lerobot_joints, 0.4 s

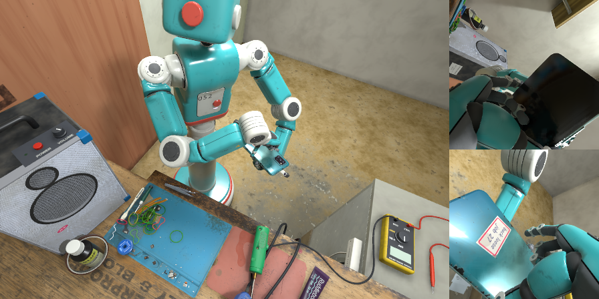R joints 71 6 -53 98 76 -90 -23, 310 81 115, 4 -2 -100, -18 98 -2, 54, tips 10 -14 79, 14 72 81, 4 29 49, -7 26 44, -14 26 40. L joints 46 35 -85 69 -145 -93 31, 328 84 98, 7 0 100, -14 99 1, 48, tips 10 10 79, 14 -72 81, 4 -25 70, -7 -25 70, -18 -61 71. Torso joints 243. Camera 601 -220 651, -50 29 -81, 41 91 7
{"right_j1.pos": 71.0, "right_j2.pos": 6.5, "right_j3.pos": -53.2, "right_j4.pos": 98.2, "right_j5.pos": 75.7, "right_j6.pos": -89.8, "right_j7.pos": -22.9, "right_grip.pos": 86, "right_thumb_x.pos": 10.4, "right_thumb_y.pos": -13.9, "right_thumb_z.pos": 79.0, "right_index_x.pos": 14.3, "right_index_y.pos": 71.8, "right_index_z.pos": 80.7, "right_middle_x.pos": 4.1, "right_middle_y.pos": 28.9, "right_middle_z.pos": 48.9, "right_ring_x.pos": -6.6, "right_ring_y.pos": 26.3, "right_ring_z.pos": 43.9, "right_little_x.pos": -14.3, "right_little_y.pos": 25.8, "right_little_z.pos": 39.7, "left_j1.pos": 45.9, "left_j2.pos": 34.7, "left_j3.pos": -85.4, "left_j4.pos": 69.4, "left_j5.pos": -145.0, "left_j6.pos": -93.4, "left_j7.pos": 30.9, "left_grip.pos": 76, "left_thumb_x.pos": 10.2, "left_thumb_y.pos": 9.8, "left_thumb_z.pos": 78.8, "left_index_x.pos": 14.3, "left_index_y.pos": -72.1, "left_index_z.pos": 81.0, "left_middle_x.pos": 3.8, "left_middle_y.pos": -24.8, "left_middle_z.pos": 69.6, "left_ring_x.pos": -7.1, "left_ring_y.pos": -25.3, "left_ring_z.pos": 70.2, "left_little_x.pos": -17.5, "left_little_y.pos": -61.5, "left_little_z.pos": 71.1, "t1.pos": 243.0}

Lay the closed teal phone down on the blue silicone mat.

{"right_j1.pos": 71.0, "right_j2.pos": 6.5, "right_j3.pos": -53.2, "right_j4.pos": 98.2, "right_j5.pos": 75.7, "right_j6.pos": -89.8, "right_j7.pos": -22.9, "right_grip.pos": 92, "right_thumb_x.pos": 10.3, "right_thumb_y.pos": -14.7, "right_thumb_z.pos": 78.9, "right_index_x.pos": 14.5, "right_index_y.pos": 77.3, "right_index_z.pos": 78.7, "right_middle_x.pos": 4.3, "right_middle_y.pos": 28.9, "right_middle_z.pos": 49.6, "right_ring_x.pos": -6.7, "right_ring_y.pos": 25.7, "right_ring_z.pos": 43.4, "right_little_x.pos": -14.0, "right_little_y.pos": 25.8, "right_little_z.pos": 40.0, "left_j1.pos": 45.9, "left_j2.pos": 34.8, "left_j3.pos": -85.4, "left_j4.pos": 69.6, "left_j5.pos": -144.9, "left_j6.pos": -93.3, "left_j7.pos": 30.9, "left_grip.pos": 53, "left_thumb_x.pos": 10.0, "left_thumb_y.pos": 7.5, "left_thumb_z.pos": 79.3, "left_index_x.pos": 13.9, "left_index_y.pos": -68.3, "left_index_z.pos": 82.4, "left_middle_x.pos": 3.8, "left_middle_y.pos": -25.2, "left_middle_z.pos": 69.0, "left_ring_x.pos": -6.6, "left_ring_y.pos": -26.5, "left_ring_z.pos": 70.8, "left_little_x.pos": -17.4, "left_little_y.pos": -61.5, "left_little_z.pos": 71.4, "t1.pos": 243.0}
